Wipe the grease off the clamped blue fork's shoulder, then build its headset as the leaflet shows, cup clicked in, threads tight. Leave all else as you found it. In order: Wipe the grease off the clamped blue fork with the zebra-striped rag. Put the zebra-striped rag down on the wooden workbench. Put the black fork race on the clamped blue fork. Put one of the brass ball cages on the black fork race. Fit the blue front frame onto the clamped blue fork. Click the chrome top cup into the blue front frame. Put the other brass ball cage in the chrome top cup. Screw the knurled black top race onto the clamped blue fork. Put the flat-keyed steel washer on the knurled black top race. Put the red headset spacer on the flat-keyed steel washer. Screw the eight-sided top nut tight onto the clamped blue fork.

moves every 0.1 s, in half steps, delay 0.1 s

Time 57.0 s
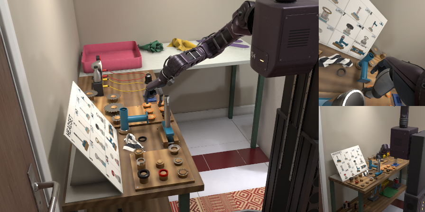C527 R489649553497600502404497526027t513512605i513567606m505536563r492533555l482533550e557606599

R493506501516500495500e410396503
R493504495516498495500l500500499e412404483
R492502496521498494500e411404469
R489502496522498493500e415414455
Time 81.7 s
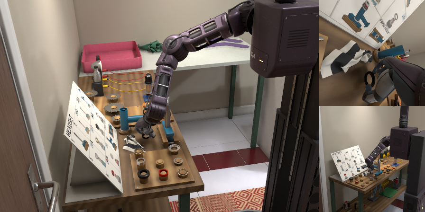C527 R481681538521594527418501557020t514516591i514560592m505538552r491535547l482535543e514592554

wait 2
R503476498498500501500
R502452493497500502500e485456517
R505452478485496507500e487448528
R512470460475492510500
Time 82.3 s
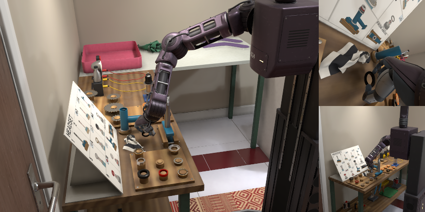C527 R481679538520594527418501557020t514516591i514560592m505538552r491535547l482535543e513589556

R519488449466488512500
R518492445463486514500
R518496445461486516500
R516496443461488516500
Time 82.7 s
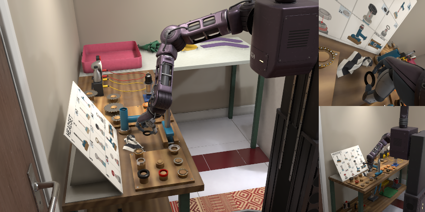C527 R482673530513598512415505552020t514516591i514560592m505538552r491535547l482535543e513584562

R518496442463488514500e510504525
R518498445463488514500e510506523
R518498445463486514500
R516498446463486514500
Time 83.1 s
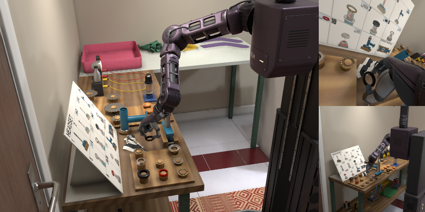C527 R485672519503599487410508543020t514516591i514560592m505538552r491535547l482535543e515586566

R516498443461486516500
R516500443461488516500
R516500443460488514500e532542523
R515500445462486513500e539550523
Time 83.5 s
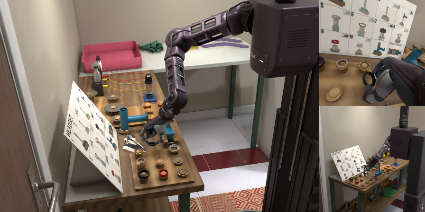C527 R488671506496592460405509531020t513516591i514560592m505538552r491535547l482535543e518591570

R516500446463486514500e543554522
R515500445461486516500e549562517
R515500442461488516500e557568511
R512500444461488516500e562572504
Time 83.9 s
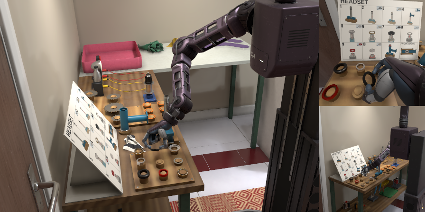C527 R491671495493578438402507520020t513516591i514560592m505538552r491535547l482535543e526601573

R513502446464488516500e564570497
R513506452467490513500e562566489
R509520467477494510500e559558484
R506532482487496506500e552548482
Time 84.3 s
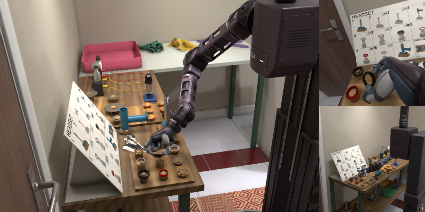C527 R493670484492561421401502511020t513516591i514560592m505538552r491535547l482535543e537614573

R502530493e534530488
hold
hold
R502502499
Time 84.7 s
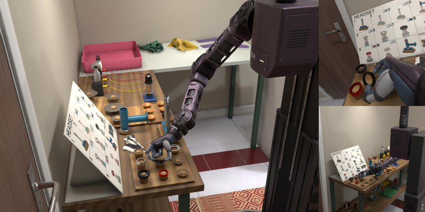C527 R494674482493556417400500509020t513516591i514560592m505538552r491535547l482535543e544621570

hold
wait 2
R499508493510500500500t501506498i501493498r500501500
R500514487519500498500t501505498e480494485
R500516487524500498500i501494498
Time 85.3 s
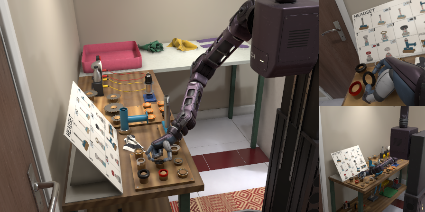C527 R494675482492558419400500509020t514516591i514560592m505538552r491536547l482535543e544621570

R501518494522500498500t500504498
R500512503m500500501l500500501
R501506507502500499500
R502500509490500500500
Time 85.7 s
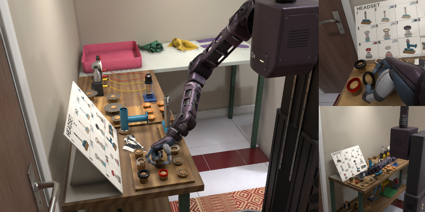C527 R494678481493567426400500510020t514517591i514560592m505538553r491536547l482535543e540619567

R502498509480500503500m500500501r500500501e547526514
R503498510473500504500e572540509
R503500513470500504500i501495498e588548499
R504502515471500502500t499503499e594548484
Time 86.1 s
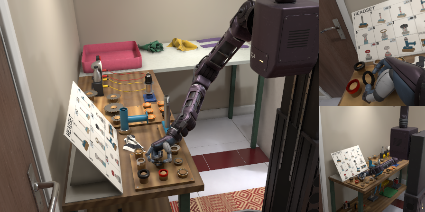C527 R494676483492556418400500509017t514518590i514557591m505538554r492536548l482535543e548624569

R504506517474500503500t500502500i500498500
R504510517484502502500t500501501i499502501m500499508r500498507l501498507
R503508513493502501500t500499501m500500506r500498504l500499504
Rt500500501m500500505r500499503l500499503
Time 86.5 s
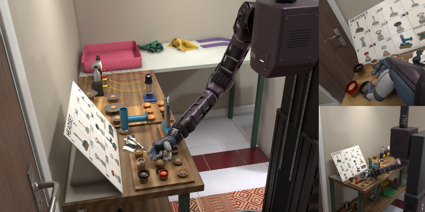C527 R494677486492544411400500509013t514521590i514556591m505536558r492534552l482533547e564632565

R497502500m500500503r500500502l500500501
hold
Rl500500501
Rt500498500i500503501r500500501l500500501
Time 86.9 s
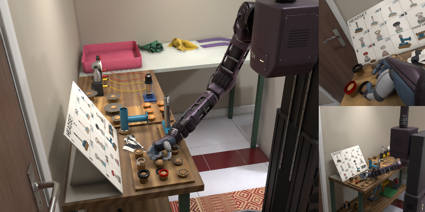C527 R494677486492544410400501509013t514521591i514557591m505537562r492534554l482533549e566632565

R500490497503500500500t498489500i499512500
R499476496508498501500l501500501
R501474494518496501500e429454552
R501486494528494500500t500497500e416448542
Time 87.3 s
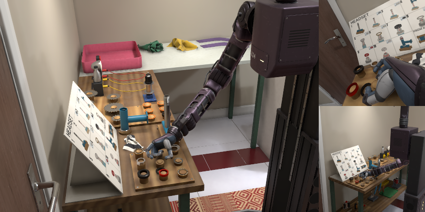C527 R494674486492547412400500509028t512511591i513568591m505537562r492534555l482533550e562630568

R503496490536494500500e412446527
R503500490538492500500e413446513
R503500490538492500500e423450500
R503502490540492502500
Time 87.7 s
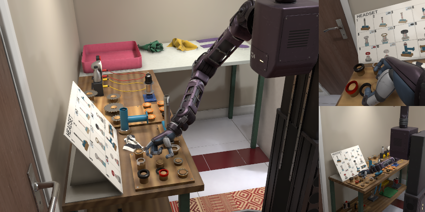C527 R494673485495565424400498505030t512510591i513569591m505537562r492534555l482533550e546621573

R501502489540492502500
R501504489541492500500
R503504488540492499500
R503506488538492500500
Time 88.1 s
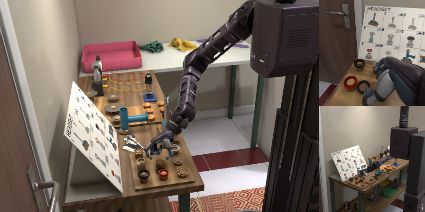C527 R495674484497583444400496499030t512510591i513569591m505537562r492534555l482533550e535614570

R502508486538492500500e459476461
R502508486540492502500
R501508489540492502500
R503508488540492502500
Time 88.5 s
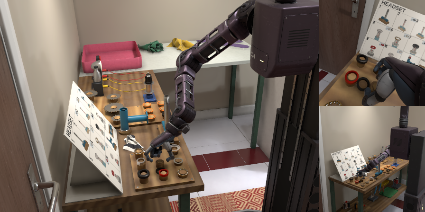C527 R495675483499593464400496494030t512510591i513569591m505537562r492534555l482533550e528610562

R503510488540492499500
R502510486538492500500e473482440
R501510489538492500500e473478437
R503508488537494501500e480482439
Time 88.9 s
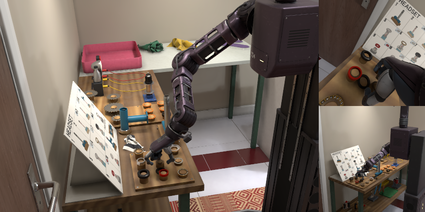C527 R495677481500600492401499487030t512510591i513569591m505537562r492534555l482533550e523608552

R504506489531494501500
R503506490524496501500
R502504496514498502500
hold
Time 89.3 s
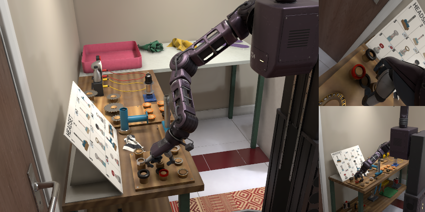C527 R495678480499599511401501483030t512510591i513569591m505537562r492534555l482533550e521606542

R502502499
hold
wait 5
R502504499
hold
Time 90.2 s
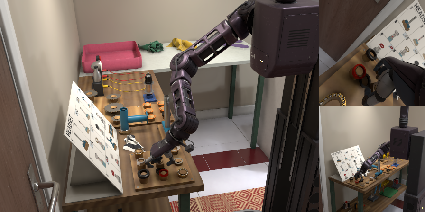C527 R495679480499599512401501483030t512510591i513569591m505537562r492534555l482533550e521606541

hold
hold
R502502499
R502506499
R503512498
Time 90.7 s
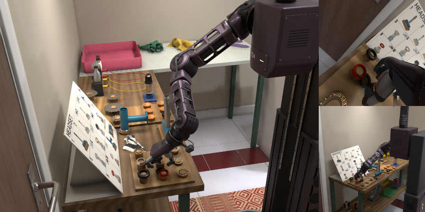C527 R495679480499599512401501483030t512510591i513569591m505537562r492534555l482533550e521606541

R505514496
R505514496
R505514496
R503514498
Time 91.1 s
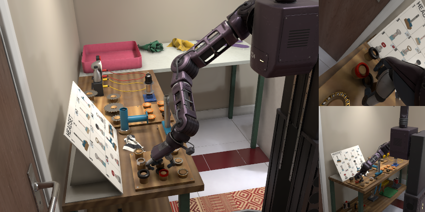C527 R496681480499599512401501483030t512510591i513569591m505537562r492534555l482533550e522607540

R502512499
R502510499
R502510499
R502510499
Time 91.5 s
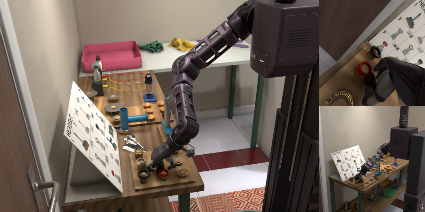C527 R496683480499599512401501483030t512510591i513569591m505537562r492534555l482533550e523608539

R502510499
R502510499
R502510499
R502508499
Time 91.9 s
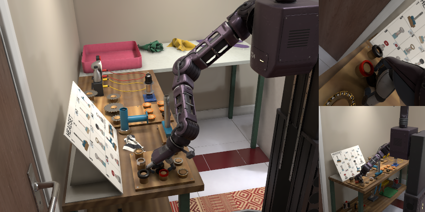C527 R496685480498599512401500483030t512510591i513569591m505537562r492534555l482533550e524609539

R502502499
Ri499500501
hold
hold
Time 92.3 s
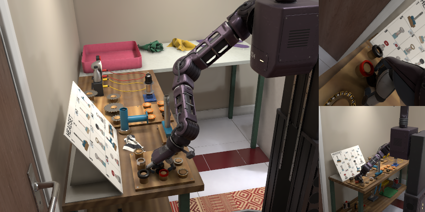C527 R496685480499599512401501483030t512510591i513569591m505537562r492534555l482533550e524609539

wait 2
R500500500
R500498500t501503499i501494500
Rt502511499i502488500
R502500499t502512500i502488500
Rt501510500i501488500
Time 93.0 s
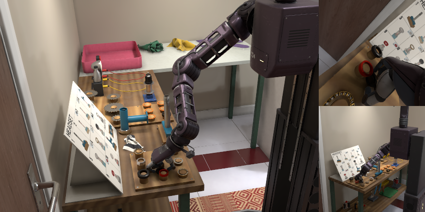C527 R496684480499599512401501483024t513513590i514564592m505537562r492534555l482533550e523609539

Rt500499500i500499499
Rt499500499i500496498m500500498r500500499l500500499
Ri501497497m500500497r500500497l500500498
Rt500504499i501495499
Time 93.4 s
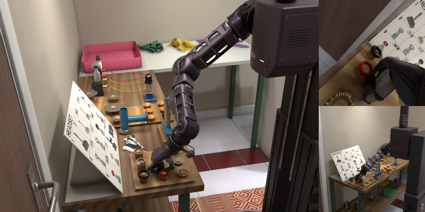C527 R496684480499599512401501483020t513515591i514560592m505537562r492534555l482533550e523609539

Rt501505499i501494499m500500497l500500498
Rt501504499r500500498l500500498
Ri501494498m500500498
Rt500505499i501493498m500500498r500501498l500501498
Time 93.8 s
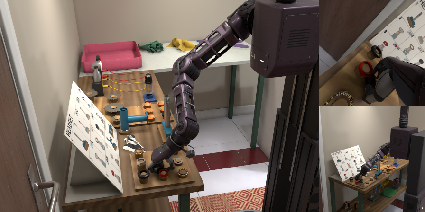C527 R496684480499599512401501483020t514516591i514560592m505537558r492534552l482533547e523609539

hold
Rt500507498i501492497m500500498r500501498l500501498
hold
Ri501491497m500500498r500501498l500501498
hold
R502502499
R500500500m500501498r500501499
R499498498
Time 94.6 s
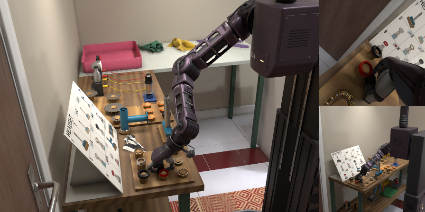C527 R496684480499599512401501483020t514516591i514560592m506537554r492536548l482535543e523609539

R497494500
R496490498
R495488497
R495486497
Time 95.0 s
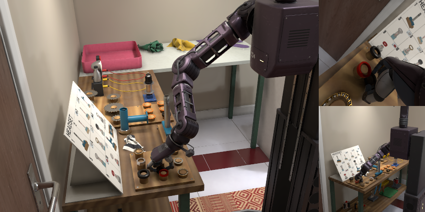C527 R496683480499599512401501483020t514516591i514560592m506538553r492537547l482535543e523608539

R495484497
R494480499
R498480501
R501482504
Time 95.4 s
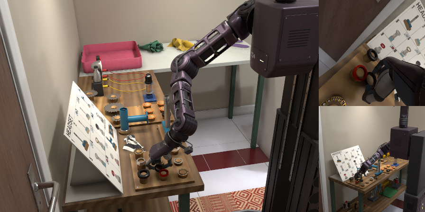C527 R494679480499599512401501483020t514516591i514560592m506538553r492537547l482535543e522607540

R503486508
R503490510
R503494510
hold
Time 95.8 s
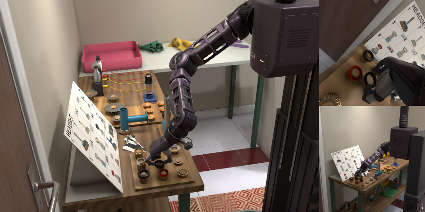C527 R494676481499599512401501483020t514516591i514560592m506538553r492537547l482535543e521605543

hold
hold
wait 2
R502502506494500499500
R502502516489500499500
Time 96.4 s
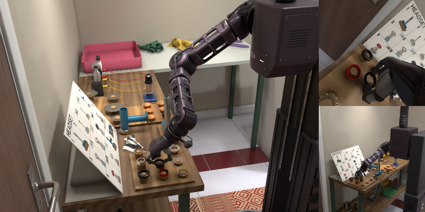C527 R494676482499599512401501483020t514516591i514560592m506538553r492537547l482535543e521605543

R503504526485500497500
R504504527482500497500e501492553
R504502525483498498500
R504502517486500498500
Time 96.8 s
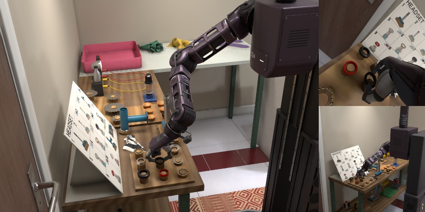C527 R494676485500600505401501483020t514516591i514560592m506538553r492537547l482535543e521605551

R503502510
R502502503497500500500
hold
hold
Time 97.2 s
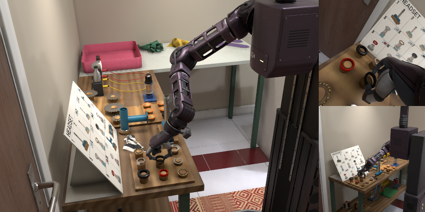C527 R495676488501600497401500483020t514516591i514560592m506538553r492537547l482535543e522604556

hold
R502504499t499507497
R500508500
R500510500
R502510499
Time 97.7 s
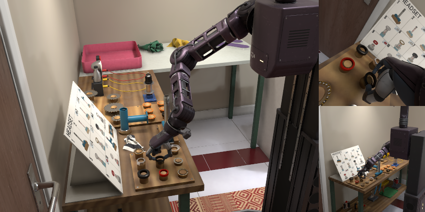C527 R495677489501600497401500483020t513516591i514560592m506538553r492537547l482535543e522605556

R502510499
R500510497
R500510497
R502508499
